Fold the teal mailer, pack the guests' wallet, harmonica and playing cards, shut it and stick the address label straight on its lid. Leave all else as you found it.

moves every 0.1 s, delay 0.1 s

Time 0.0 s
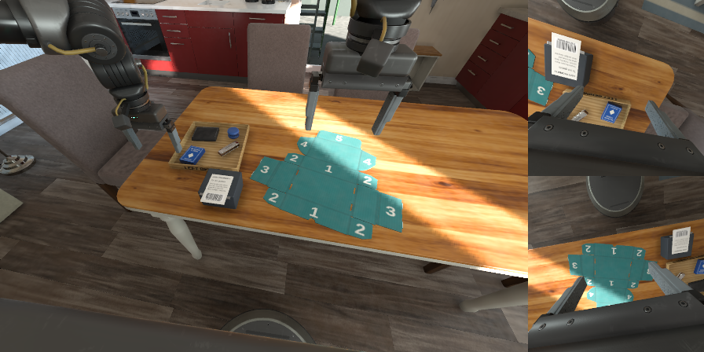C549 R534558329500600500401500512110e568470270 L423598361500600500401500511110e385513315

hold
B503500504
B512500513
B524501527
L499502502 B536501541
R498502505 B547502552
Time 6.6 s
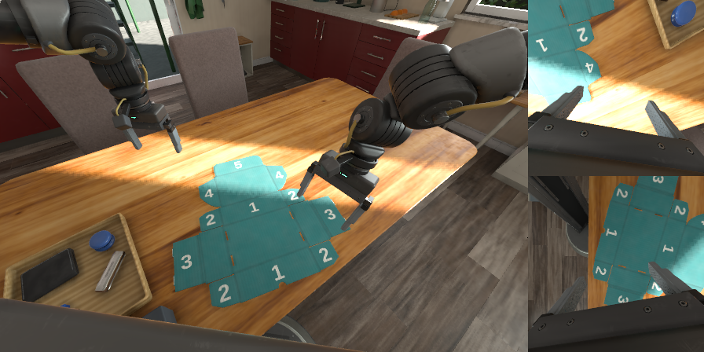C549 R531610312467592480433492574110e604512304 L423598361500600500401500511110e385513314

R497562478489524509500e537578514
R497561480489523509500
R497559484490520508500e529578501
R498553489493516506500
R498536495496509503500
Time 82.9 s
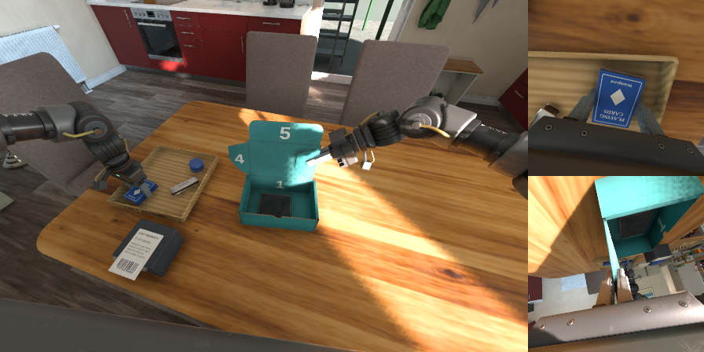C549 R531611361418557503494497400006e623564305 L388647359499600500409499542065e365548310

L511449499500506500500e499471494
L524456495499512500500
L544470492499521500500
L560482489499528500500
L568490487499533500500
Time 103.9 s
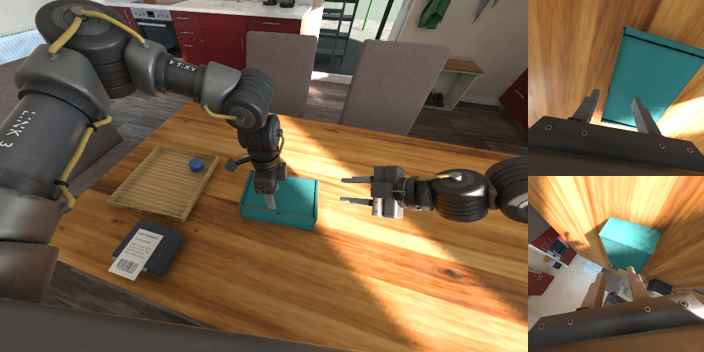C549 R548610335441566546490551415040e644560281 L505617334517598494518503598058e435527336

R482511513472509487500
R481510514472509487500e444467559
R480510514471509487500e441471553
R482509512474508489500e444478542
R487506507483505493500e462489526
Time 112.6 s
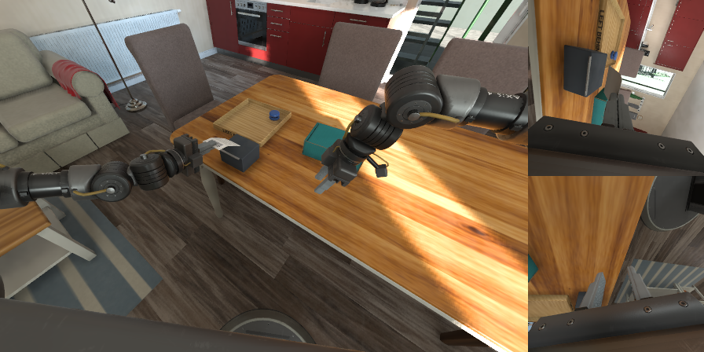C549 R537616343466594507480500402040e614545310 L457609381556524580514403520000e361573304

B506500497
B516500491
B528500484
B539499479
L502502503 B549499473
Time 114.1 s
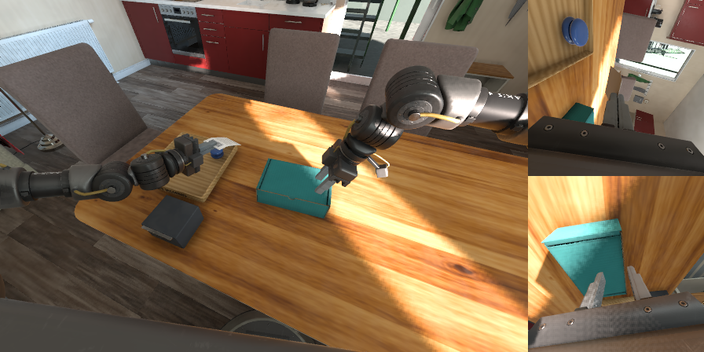C549 R537616342466594507480500402040e615545311 L457610381556524579514403520000e362573306

R499499498 L498498498 B526499487
B514499492
R499499498
hold
R499498498
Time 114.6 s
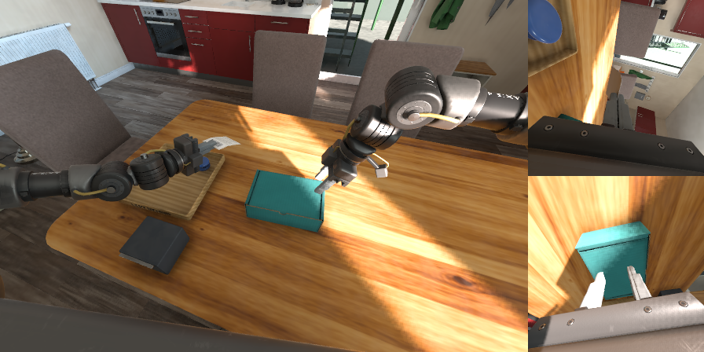C549 R537616342466594507480500402040e614545310 L457610381556524579514403520000e361573303

hold
hold
hold
hold
L502499498500502500500 B500500500
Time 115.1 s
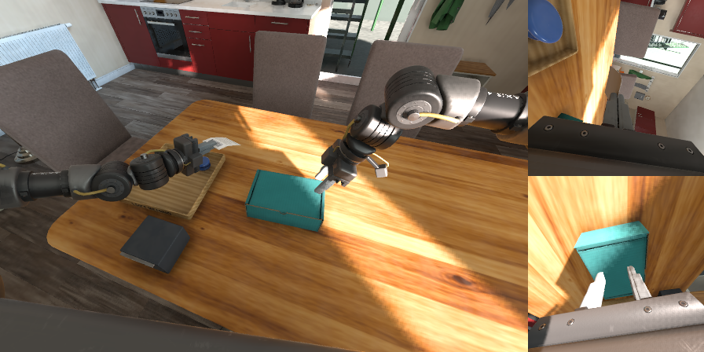C549 R537616343466594507480500402040e614545310 L457609381556524580514403520000e361573304

L513500490500512500500
L524501481500524501500
L531502475500531501500
L533502473499533501500
L534502473499534501500
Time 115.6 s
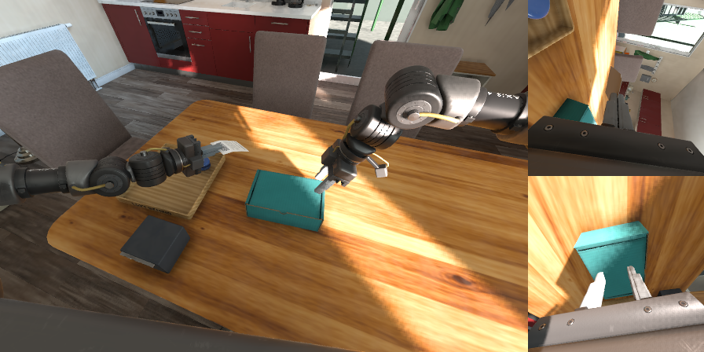C549 R537616343466594507480500402040e614545310 L464610376574525563519403515000e361571304

L534502474499534501500e517492521
L533501474500533501500e522492525
L533501474500533501500e527490529
L533502474500534501500e534494532
L534503476500533501500e540495534
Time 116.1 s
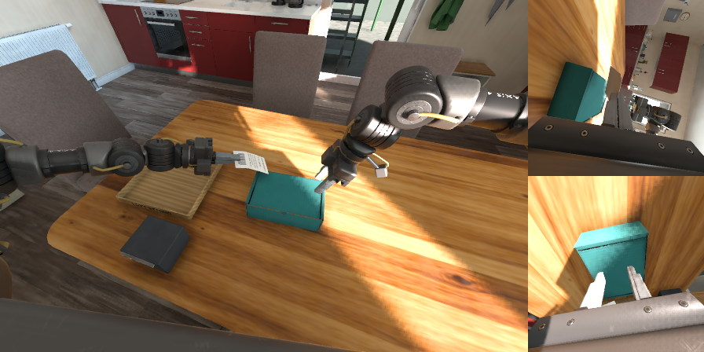C549 R537616343466594507480500402040e614545310 L481611363595526515526403503000e369567314

L538504478499525501500
L543506479499517501500
L547509482500508501500
L547510485
L534509491
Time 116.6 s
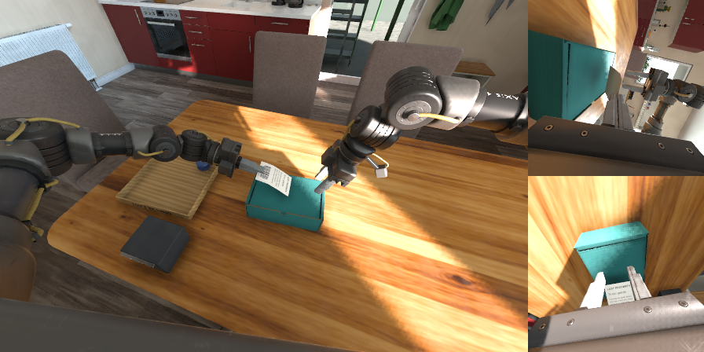C549 R537616343466594507480500402040e614545310 L502614352593528478527404493000e390569329

L519506495
L506504499
hold
hold
hold
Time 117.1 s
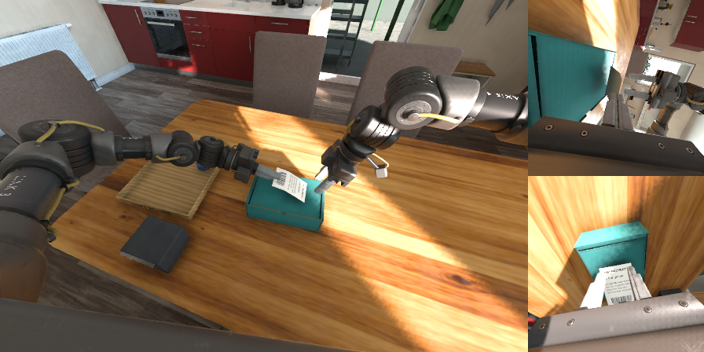C549 R537616343466594507480500402040e614545310 L510616350594528478527404493000e394571330

hold
hold
hold
L499500500
hold
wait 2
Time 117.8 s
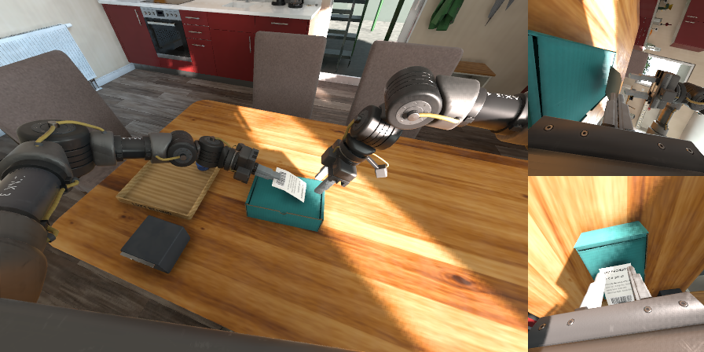C549 R537616343466594507480500402040e614545310 L509616350594528478527404493000e394571330

L500507500
R498502500 L500515500500501500500
R487513504499501497500 L498520501
R475525507499502494500 L495520502
R472531508498503493500 L493520502
R477528506499502495500 L493519502e501507499
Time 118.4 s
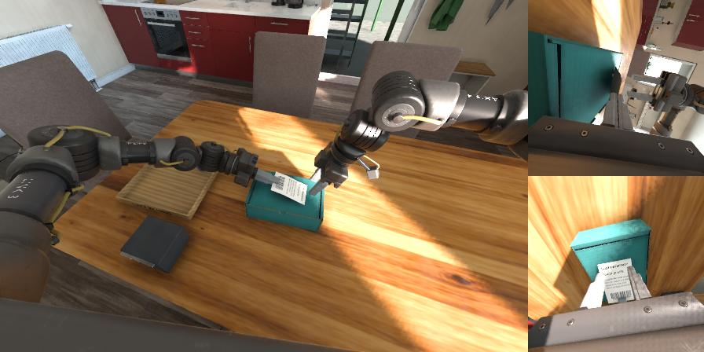C549 R531622344471595506479500402040e603548317 L508624351593528478527404493000e395576330

R487524503500502497500 L496512500e501503500
R495519501
R499511500
R499504500
hold
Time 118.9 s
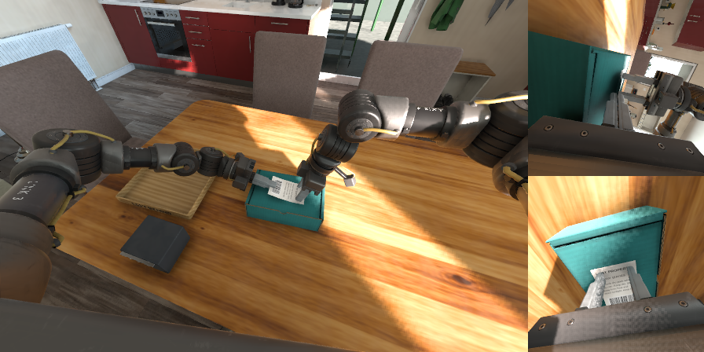C549 R526630346475597507476501403040e599552319 L507627351593528478527404493000e395576330

hold
hold
L501500500500500500514
hold
hold
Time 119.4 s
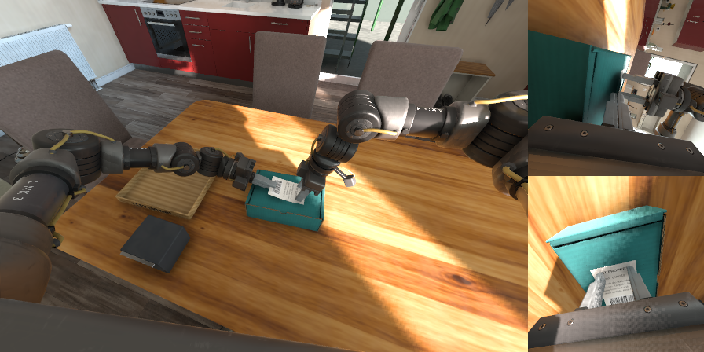C549 R526630346475597508476501403040e599552319 L507627351594528478527404493010e395576330

hold
L492501502499500500500
L478499505
R500500500498499499500 L462493508
R501493500498500495500 L449485508
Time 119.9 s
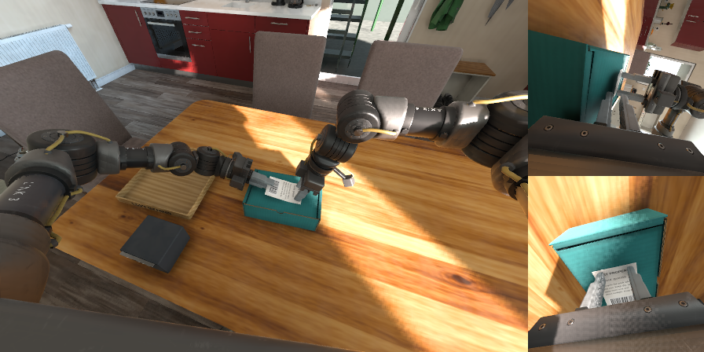C549 R525630346475596507476501403040e598552319 L503627352594527478527404493014e393576329

R490489502498500495500 L446478504
R474491505 L446475502
R470501506 L446475501
R481511504 L446475502e468476477
R494514502 L456480502
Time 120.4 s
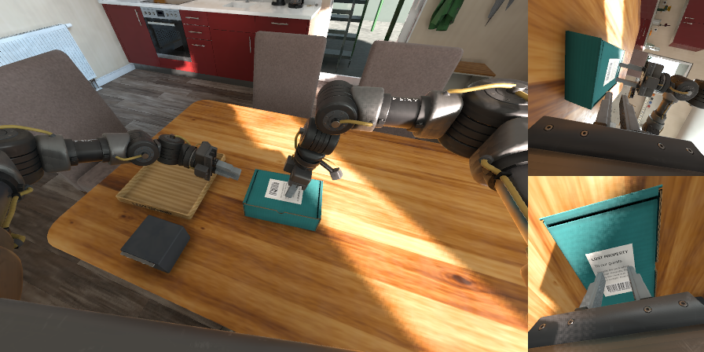C549 R517628348480598505477500403040e588549323 L477616353594527478527404493014e376567320

R501509500 L478488500
R501500500
R500492500
R490489503
R473491506e472490505
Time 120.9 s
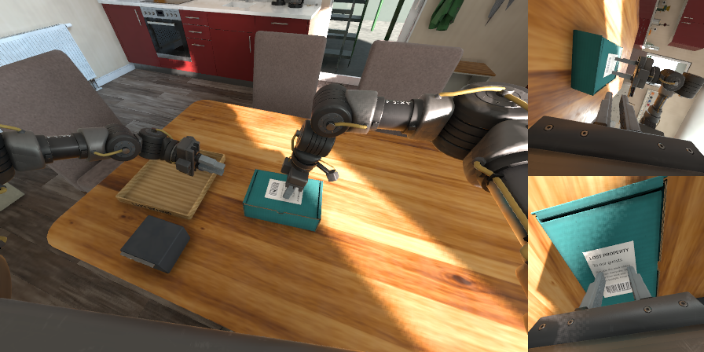C549 R515628348479598505477500403040e585549323 L468612353594527478527404494014e369562314

R468501507
R479511505
R494514502
R502509500
hold
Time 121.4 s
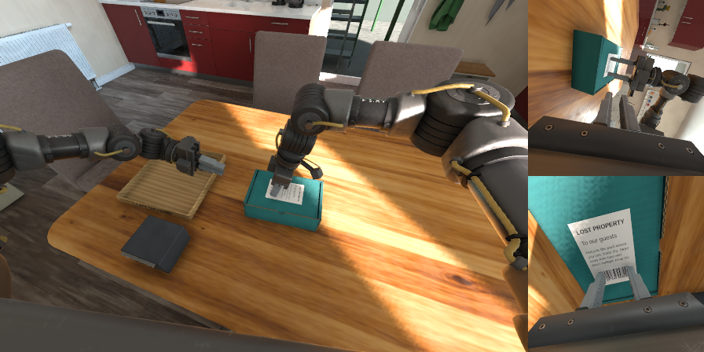C549 R507630351479598506477501403040e576550325 L468612354594527478527404493014e369562315

hold
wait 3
L501500501
hold
hold
hold
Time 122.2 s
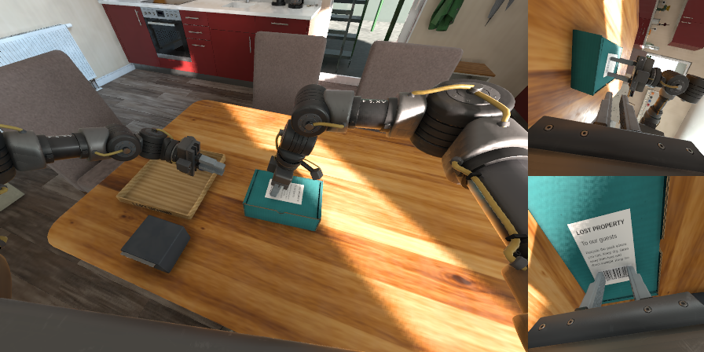C549 R507630351479598506477501403040e577550325 L468612354594527478527404493014e370562315

R507484497499500499540 L501497501500500500540
R514465493499500499540e513465494 L501494501500500500540
R527457486499500500540e531459489 L501491500500500500540
R540468476499500500540e543472486 L500490498500500500540
R549477472499500500540e552481482 L500490499500500500540
R551480473500500500531e551476477 L501492501500500500540
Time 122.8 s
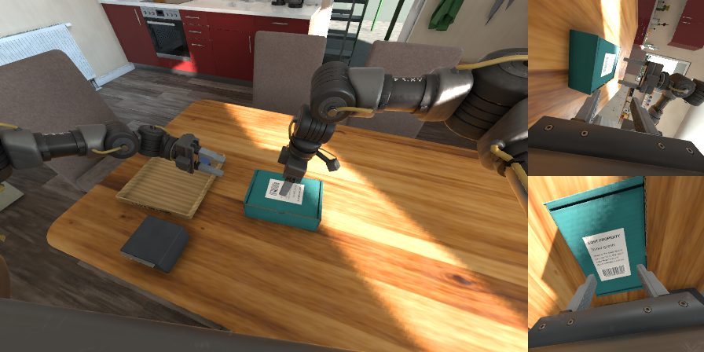C549 R519617344480598505477501403086e592537320 L468609354594527478526404493067e369561315

R550480473e550475473 L501496501500500500536
R548479472e549480471
R549479471499500500500e549485468
R546481474 L500500499
R532488482
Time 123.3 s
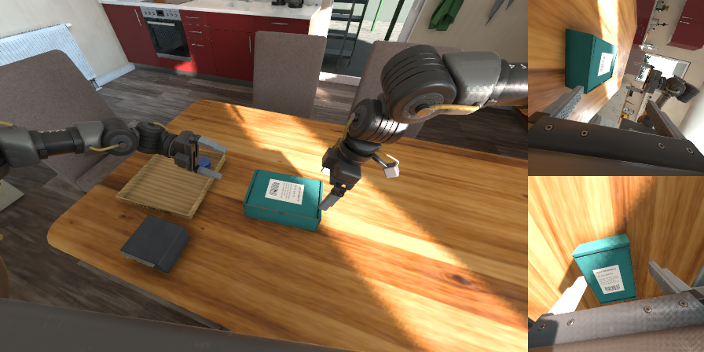C549 R542607331480598506477501403110e615528305 L468607354594527478526404493110e369560314

R514495492
hold
hold
hold
hold
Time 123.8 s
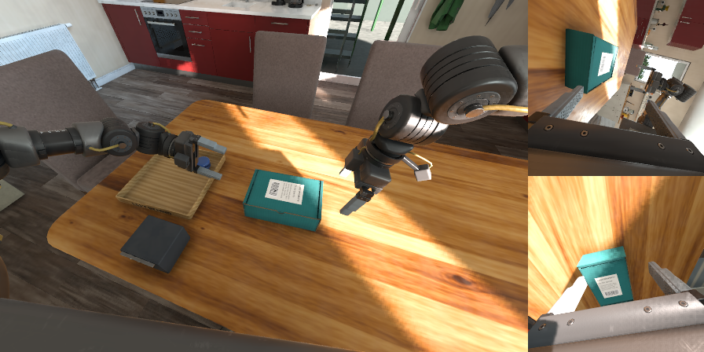C549 R548604328480598505477500403110e619527302 L468607354594527478526404494110e369560314

hold
R501500500 L500499499
hold
hold
hold
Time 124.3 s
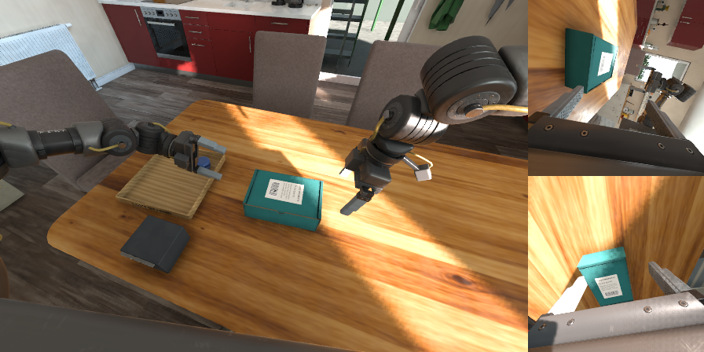C549 R548604328480598505477500403110e619527302 L468607354594527478526404494110e368560314

hold
hold
hold
hold
hold
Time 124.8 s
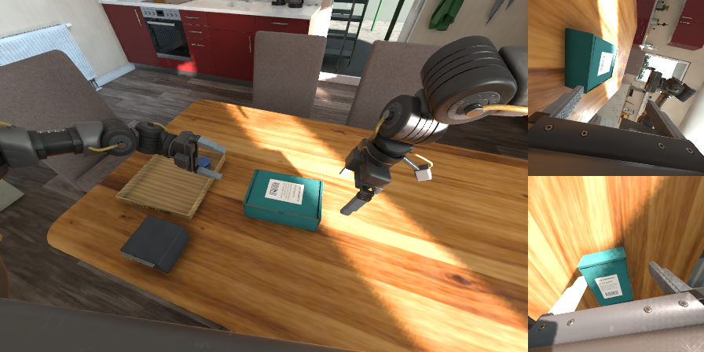C549 R548604328480598505477500403110e619527303 L468607354594527478526404493110e368560314

hold
hold
hold
hold
hold
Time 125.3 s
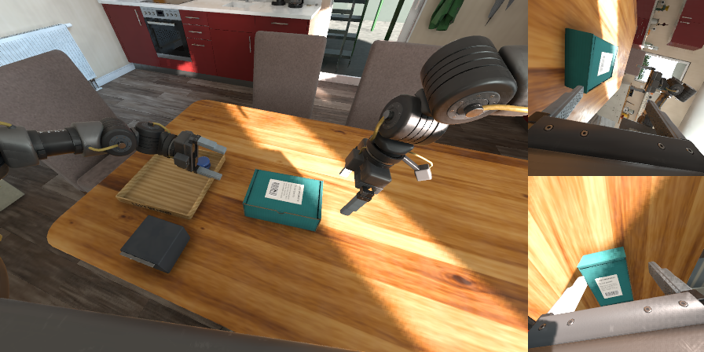C549 R548604328480598505477500403110e619527303 L468607354594527478526404493110e368560314

done
